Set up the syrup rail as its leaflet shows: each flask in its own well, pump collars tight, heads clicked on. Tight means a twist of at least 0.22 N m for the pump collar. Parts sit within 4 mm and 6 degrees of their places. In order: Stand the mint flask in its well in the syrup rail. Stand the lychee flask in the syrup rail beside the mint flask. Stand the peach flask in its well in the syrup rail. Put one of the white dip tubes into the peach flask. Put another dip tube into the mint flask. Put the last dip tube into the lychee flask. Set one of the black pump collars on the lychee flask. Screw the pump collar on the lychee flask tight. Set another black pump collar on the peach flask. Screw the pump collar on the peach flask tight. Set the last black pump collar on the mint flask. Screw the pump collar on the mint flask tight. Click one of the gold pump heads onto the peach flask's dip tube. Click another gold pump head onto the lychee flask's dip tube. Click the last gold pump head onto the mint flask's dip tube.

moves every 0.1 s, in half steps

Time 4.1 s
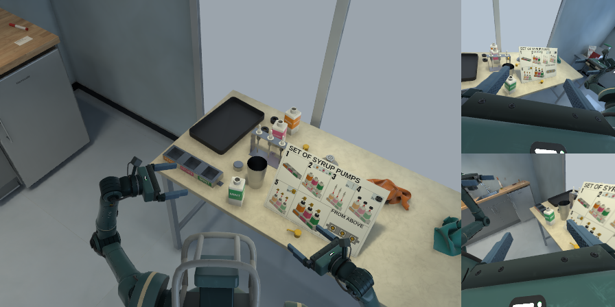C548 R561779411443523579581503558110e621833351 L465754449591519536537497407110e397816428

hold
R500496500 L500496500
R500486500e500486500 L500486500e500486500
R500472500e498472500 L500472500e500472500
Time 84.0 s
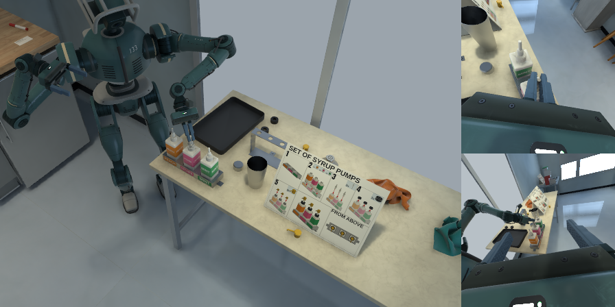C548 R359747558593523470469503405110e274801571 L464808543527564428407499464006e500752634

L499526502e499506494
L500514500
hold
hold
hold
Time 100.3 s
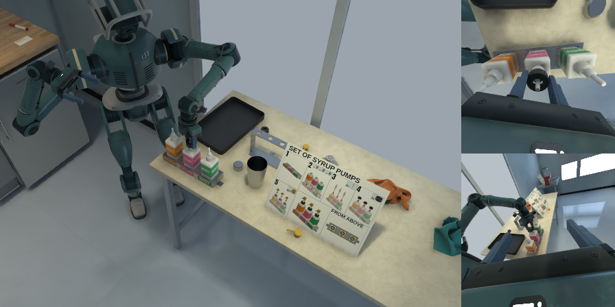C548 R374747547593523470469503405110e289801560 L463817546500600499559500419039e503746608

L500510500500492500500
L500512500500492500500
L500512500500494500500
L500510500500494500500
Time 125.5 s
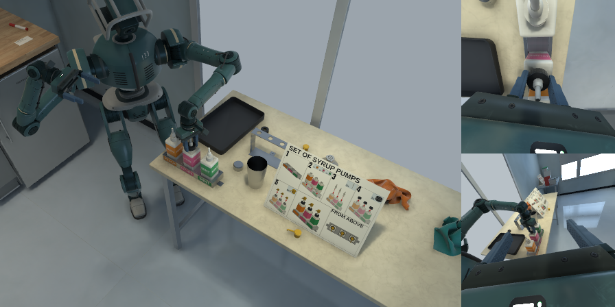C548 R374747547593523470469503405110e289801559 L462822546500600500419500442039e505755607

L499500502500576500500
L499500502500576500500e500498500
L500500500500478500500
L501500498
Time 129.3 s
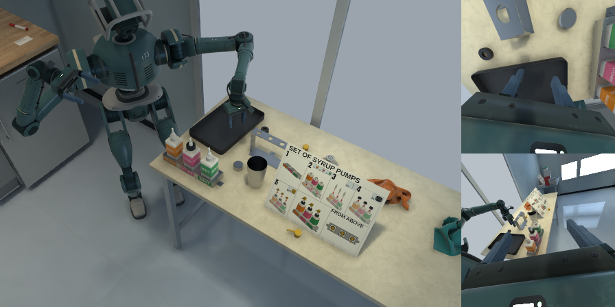C548 R374747547593523470469503405110e289801559 L515821582500600499411500455056e521761657

L583540559500494500500
L583540559
L581542558501496498500
L581544558501494498500
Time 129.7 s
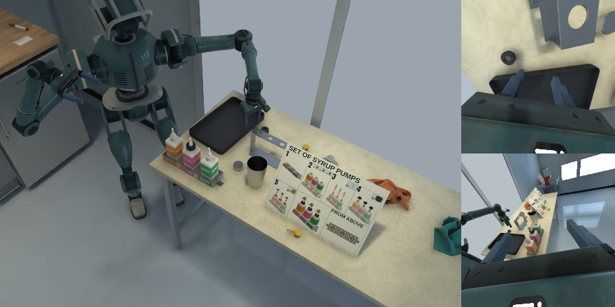C548 R374747547593523470469503405110e289801559 L533830594500600500412500452056e520766668

L580544557500494500500
L567548548500494500500
L552550537
L531546522
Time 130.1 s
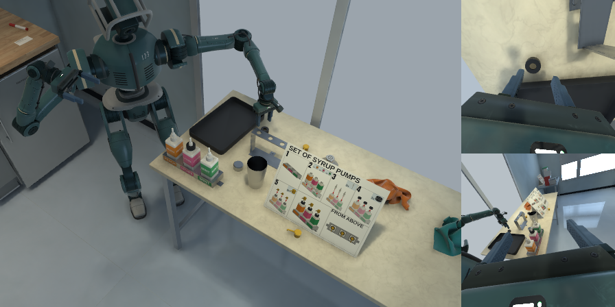C548 R374747547593523470469503405110e289801559 L547840605500600500414500448056e519768672

L513536509500498497500
L503520502
L500506500500500500500
hold
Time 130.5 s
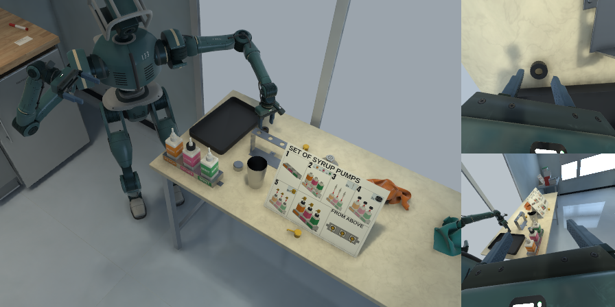C548 R374747547593523470469503405110e289801559 L549845606501600500415500448056e520768672

hold
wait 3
L500498497
hold
hold
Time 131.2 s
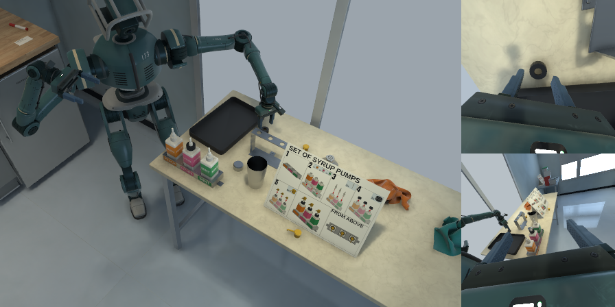C548 R374747547593523470469503405110e289801559 L549845605500600500415500448056e520768672

hold
L500522500500498500500
L500544500500496500500e506500485
L500548500e504500481
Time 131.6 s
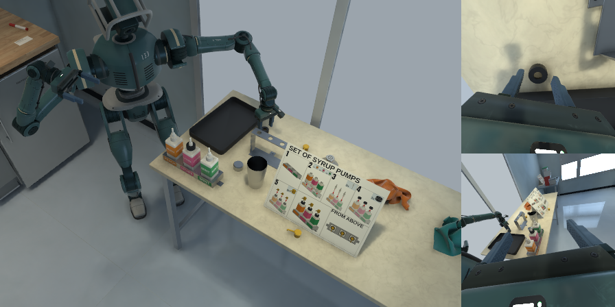C548 R374747547593523470469503405110e289801559 L549849605500600500415500447056e520769670

L500540500
L499524502
hold
L500500500
L500500500500500500477
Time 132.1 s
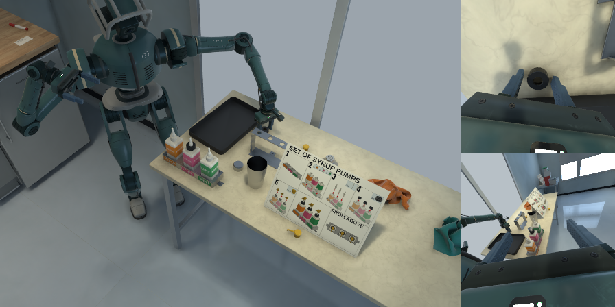C548 R374747547593523470469503405110e289801560 L549855605500600500416500446056e520769668

hold
hold
hold
hold
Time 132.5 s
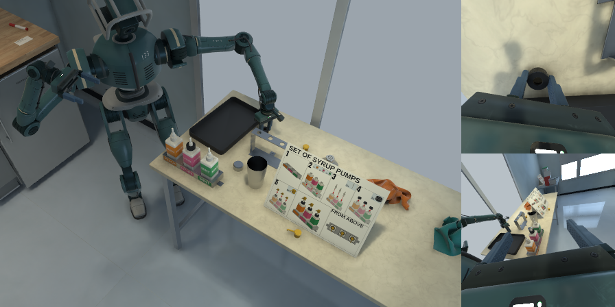C548 R374747547593523470469503405110e289801560 L549855605500600500416500446038e520769668

hold
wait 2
L495476497500504500500
L488452489500508500500
L469438471500514500500
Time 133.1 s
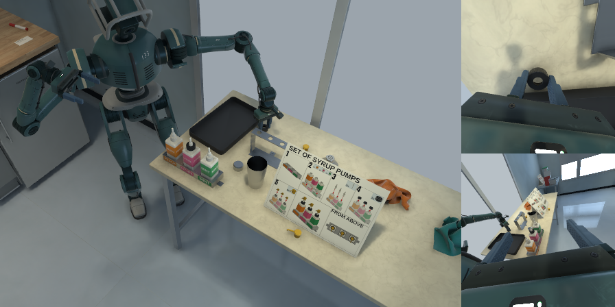C548 R374747547593523470469503405110e289801560 L547848604501600500414500450038e520768670

L450438452502520501500
L436442438502524501500
L428448432499526502500
L427450431499524502500e504482456
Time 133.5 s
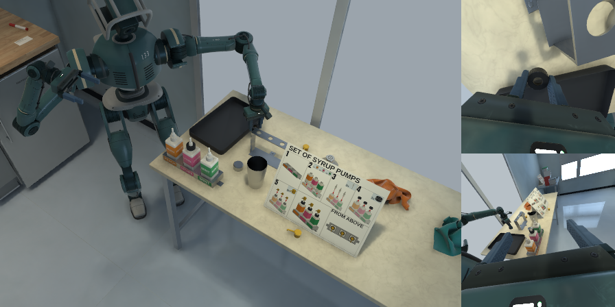C548 R374747547593523470469503405110e289801560 L533836591500600500406500466038e521766665

L426450432500524500500e506480447
L427450431500524500500e503476441
L427452431500524500500
L427452431502526501500
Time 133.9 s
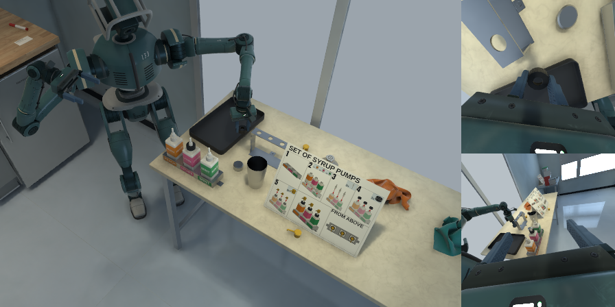C548 R374747547593523470469503405110e289801559 L517826576501600500401501483038e521761653

L427452431499526502500
L428452432499524502500
L430452436500522500500
L440460443500520500500
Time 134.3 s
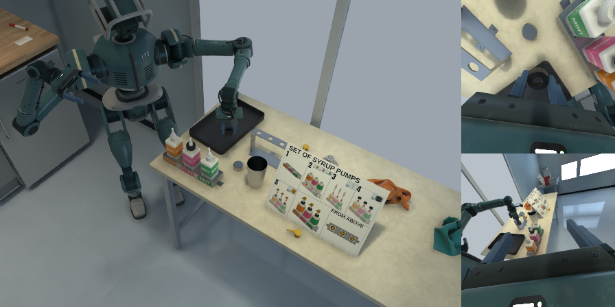C548 R374747547593523470469503405110e289801559 L503816564500600500400500499038e519757638

L451470455500516500500
L468478470499510502500
L481486482499506502500
L493494493500504500500
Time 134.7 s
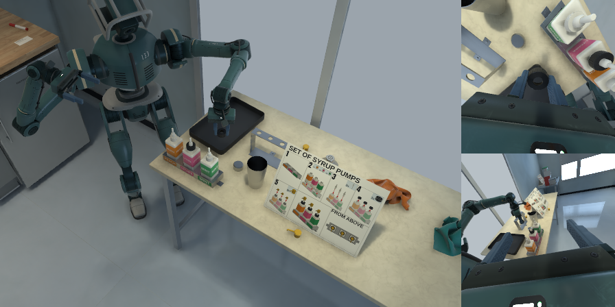C548 R374747547593523470469503405110e289801559 L495811557500600500400500508038e517754629

hold
hold
L500500500
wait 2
B500498503
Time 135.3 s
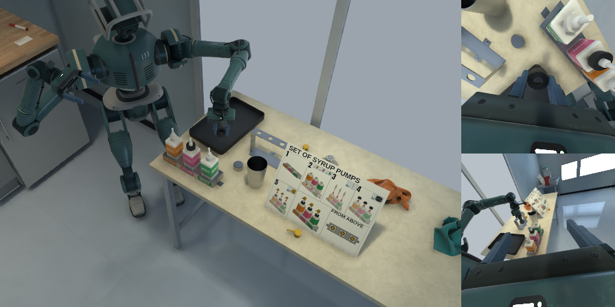C548 R374747547593523470469503405110e289801559 L495811557500600500400500509038e516754629

B500496506
B499493509
B499491512
B499489515
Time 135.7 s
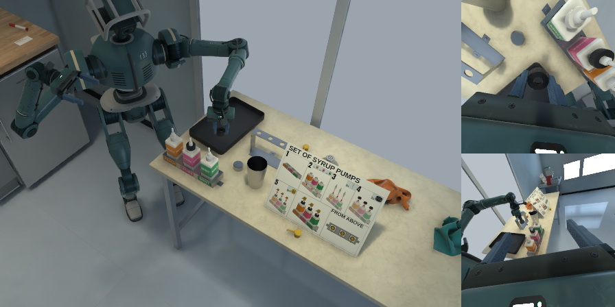C548 R373747545594523473472503404110e288801556 L495811559500600500400500506038e514754631

B500488518
B499486520
B499483523
B499481526
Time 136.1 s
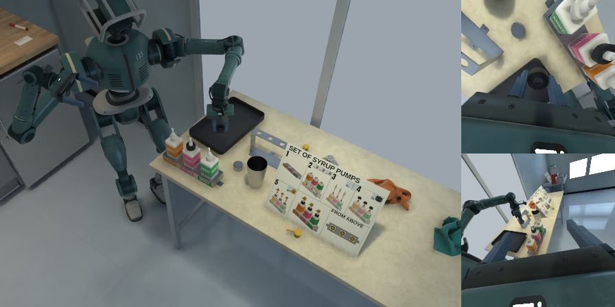C548 R374747542595523479478503402110e288801548 L494811564500600500400500499038e509754637

B499479530
B499478532
B499476534
L500500500 B499474536
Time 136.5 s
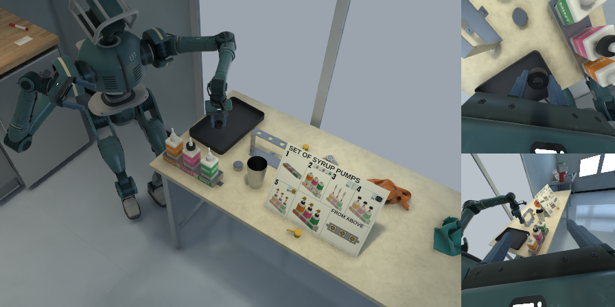C548 R374747538597523489488503401110e289801536 L492811571500600500401500490038e500754645

B498472539
B498471541
B499469543
B499468545
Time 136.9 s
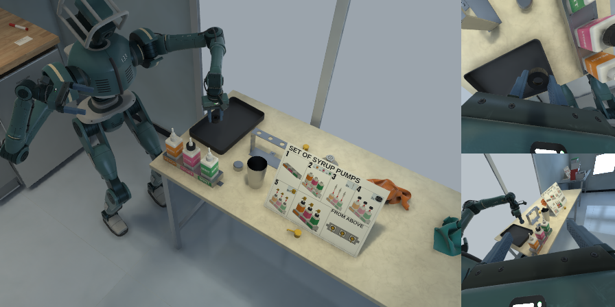C548 R376747532597523501500503400110e291801520 L488811580500600500403500477038e487754654

B499467547
B499465549
B499464550
B499463552
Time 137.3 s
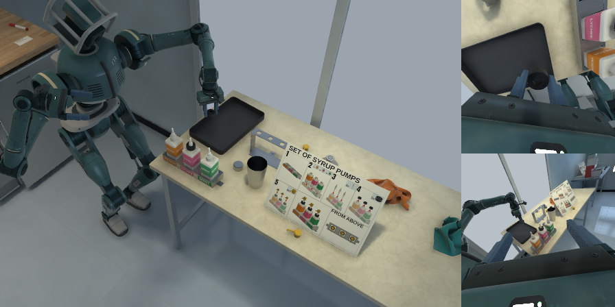C548 R378747526596523515515503401110e296801501 L482811589500600500407500463038e471754662

B499463553
B499462554
B498461555
B498460557
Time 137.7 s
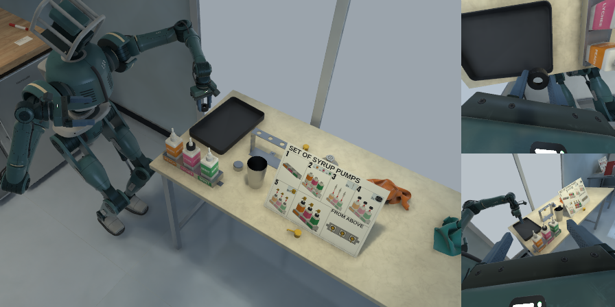C548 R382747519592523531531503405110e305801482 L474811599500600500414500448038e452754669

B499459557
B499459557
B499459557
B499459558
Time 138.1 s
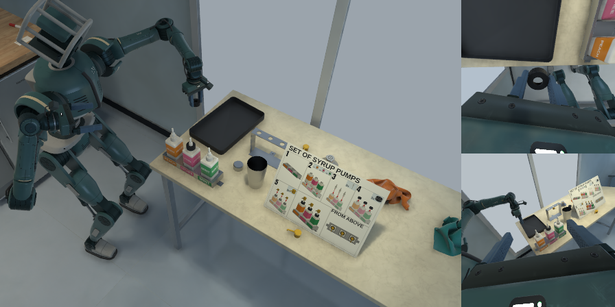C548 R387747513586523546547503412110e317801463 L464811607500600500424500434038e430754673

B499459558
B499459558
B499459558
B499459557
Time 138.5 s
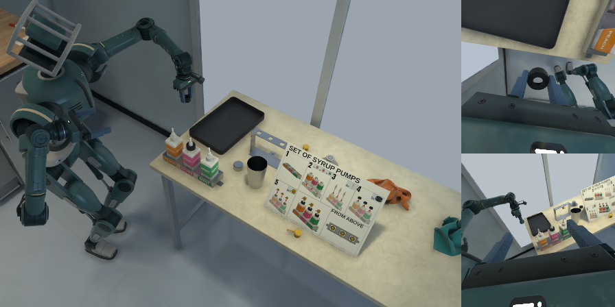C548 R394747508576523560561503421110e333801447 L453811614500600500437500422038e408754673

B499460556
B499460556
B499461555
B498462554
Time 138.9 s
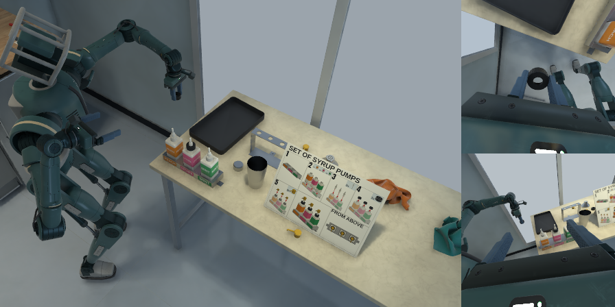C548 R400747504567523571572503431110e351801433 L443811618500600500449500414038e387754669

B498463553
B499463552
B499464549
B499466548
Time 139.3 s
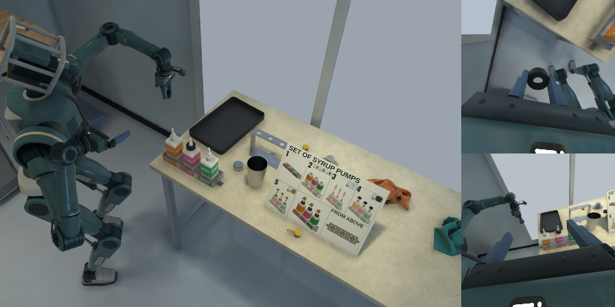C548 R406747502555523580582503443110e369801424 L431811621500600500463500407038e368754662

B499467547
B499469544
B498470542
B498471540
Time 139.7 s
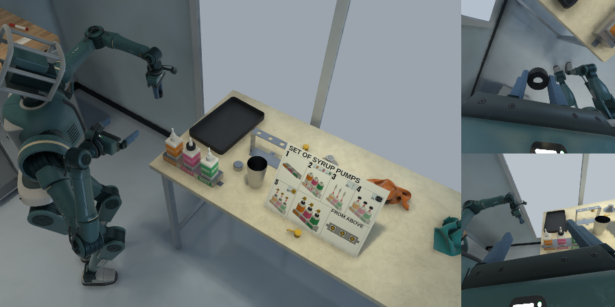C548 R413747500542523588590503456110e386801418 L420811622500600500477500403038e353754654

B499473538
B499475536
B499477533
B499478531
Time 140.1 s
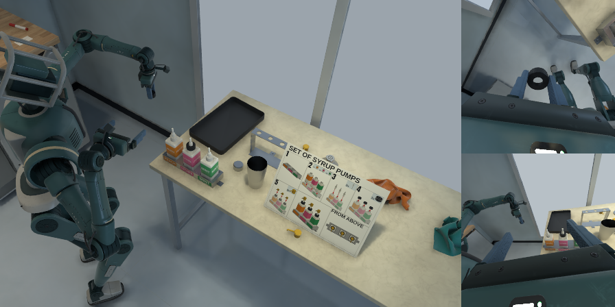C548 R418747500533523592594503466110e400801416 L412811621500600500488500401038e342754646

B499480528
B499482525
B499484522
B499486520
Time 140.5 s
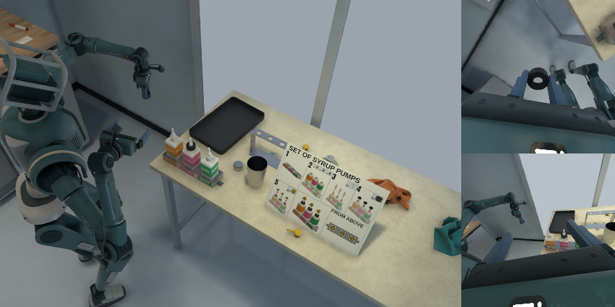C548 R421747500526523594596503473110e411801414 L406811621500600500495500400038e334754640

B499488517
B499490514
B499493510
B500495507
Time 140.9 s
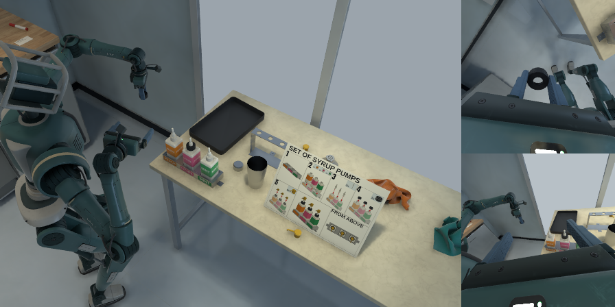C548 R423747499522523595597503476110e416801414 L404811620500600500499500400038e330754636

B500497505
hold
B500498501
B500495502
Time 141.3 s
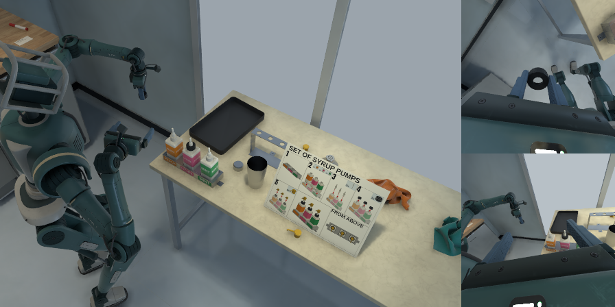C548 R423747500522523595597503477110e417801414 L403811620500600500499500400038e329754635

B500491505
B501488507
B501486509
B501483510
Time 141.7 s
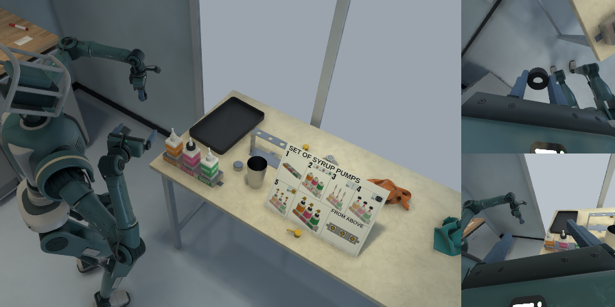C548 R426747497520523595598503479110e422801412 L403811617500600500502500400038e329754631

B501480512
B501476514
B501474515
B501472516
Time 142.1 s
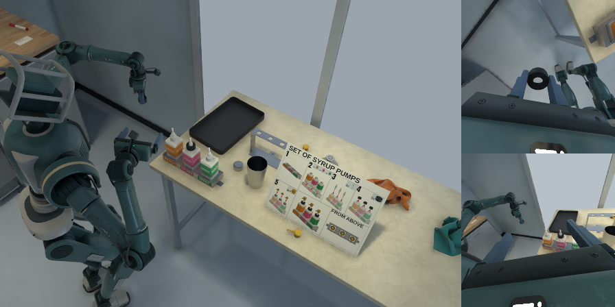C548 R432747492516523596599503483110e430801407 L404811611500600500506500400038e329754623

B501470518
B502467520
B502466521
B502464521
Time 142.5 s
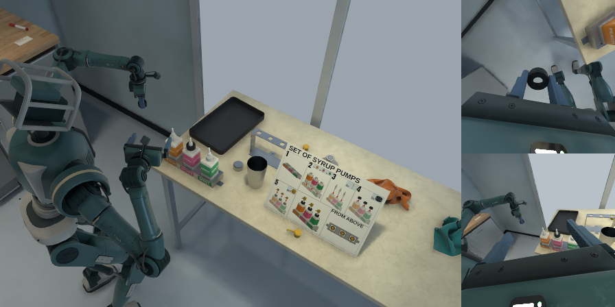C548 R440747487510523597599503489110e443801402 L405811604500600500512500401038e330754611

B502463522
B502462522
B502461523
B502460523
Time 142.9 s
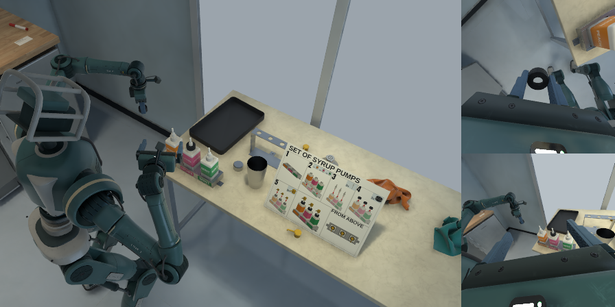C548 R449747481504523597600503495110e458801396 L407811596500600500518500402038e331754597

B502460524
B502461524
B503461524
B503461523
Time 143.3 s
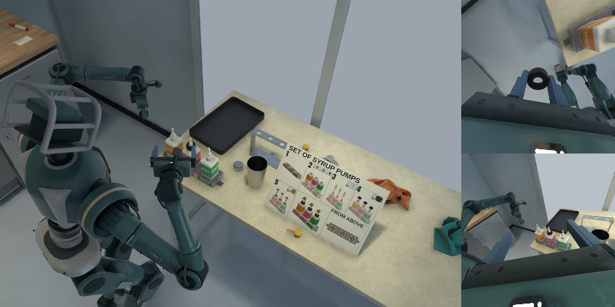C548 R459747475497523597600503502110e475801391 L409811587500600500525500403038e334754583

B502461522
B502463522
B502464521
B502466521
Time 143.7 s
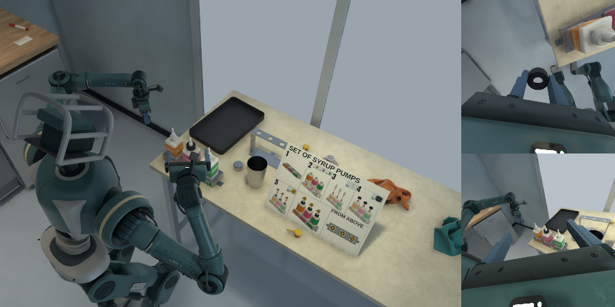C548 R469747471491523597600503509110e491801388 L412811578500600500531500405038e338754570

B501467519
B501469518
B501471517
B502474516
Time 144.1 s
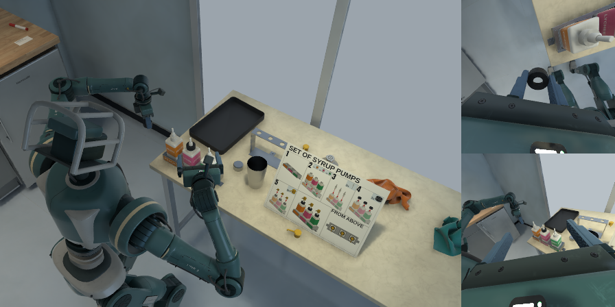C548 R479747467485523596599503515110e504801385 L416811571500600500537500407038e341754559

B502476514
B501479512
B500482511
B500485509
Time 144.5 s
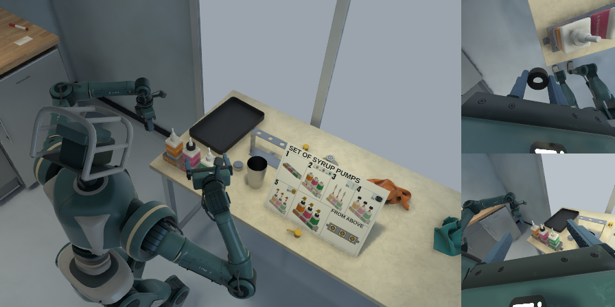C548 R485747465481523596598503518110e514801384 L418811566500600500540500408038e344754551

B501488507
B501491505
B500495504
hold
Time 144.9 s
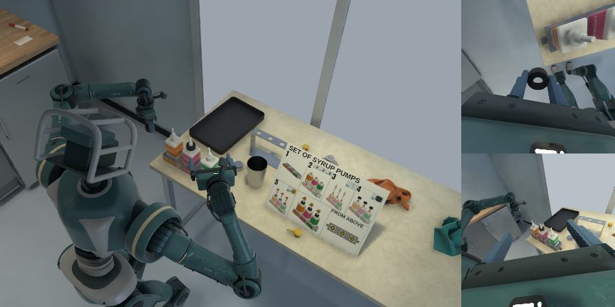C548 R487747464480523595598503520110e518801384 L418811565500600500541500409038e345754548

hold
hold
hold
hold
hold
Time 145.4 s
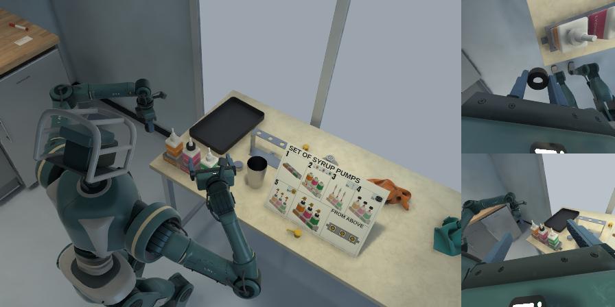C548 R487747464480523595598503520110e518801384 L418811565500600500541500409038e345754548

L502498499500494500500
L506496499500488500500
L509494500500480500500
L511494499500472500500
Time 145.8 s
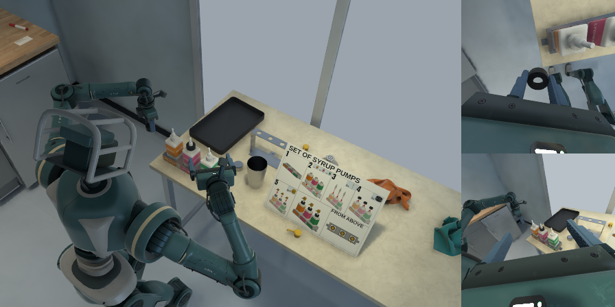C548 R487747464480523595598503520110e518801384 L419811565500600500549500413038e346754548

L513492499500466500500
L514492498500464500500
L514492498500462500500
L514492498500462500500
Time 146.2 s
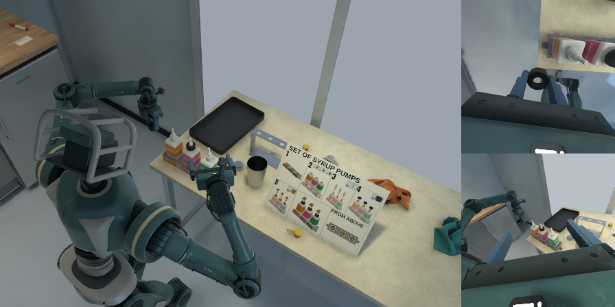C548 R487747464480523595598503520110e518801384 L422809564500600500573500431038e349753548

L516490497500464500500
L516490497500464500500
L515490500502462499500
L515492500503462501500
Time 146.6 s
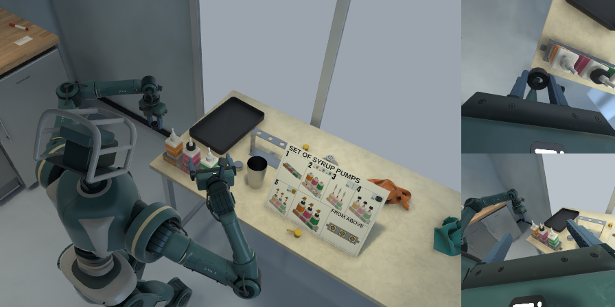C548 R487747464480523595598503520110e518801384 L425807564500600500587500451038e352752548

L514492498500462500500
L514492498500462500500e514486498
L514490498500462500500
L514490498500462500500
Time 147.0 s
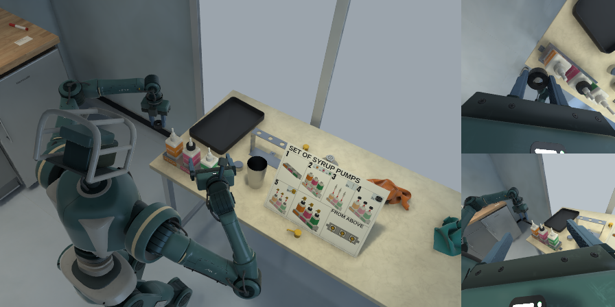C548 R487747464480523595598503520110e518801384 L429805563500600500598500481038e355749548

L514492498500462500500
L515492500500462500500
L515492500500462500500
L514492498500464500500
